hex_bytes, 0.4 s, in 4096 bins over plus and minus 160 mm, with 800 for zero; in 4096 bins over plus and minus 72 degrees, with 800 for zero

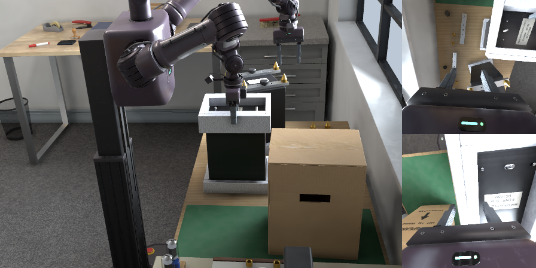R 72 769 1641, 0 100 0, 13 0 99, 64. L 296 628 1817, 4 100 -5, -99 5 14, 58. Base. Camera 1790, -3 45 89, 100 7 0

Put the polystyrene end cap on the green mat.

7F88097FF8067FF800781800800800800800800780800800800
